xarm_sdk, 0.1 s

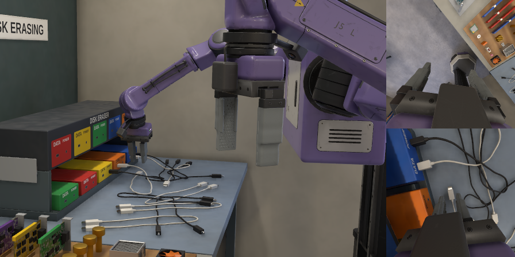R 562 -476 920, -4 -27 -96, -99 17 0, 28. L 259 521 1160, 0 0 -100, 48 -88 0, 94. Base. Camera 294 1197 1292, 5 -99 -16, -100 -6 2
right.set_servo_cartesian([561.9, -475.8, 920.3, -179.9, -16.0, -99.6])
right.set_gripper_position(251)
left.set_servo_cartesian([259.5, 520.9, 1160.0, 179.9, 0.0, 28.9])
left.set_gripper_position(850)
base.move(0.0, 0.0, 0.0)

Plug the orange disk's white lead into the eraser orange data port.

right.set_servo_cartesian([561.1, -474.8, 893.2, -180.4, -16.1, -100.5])
left.set_servo_cartesian([259.7, 520.8, 1160.0, 179.9, 0.0, 28.9])
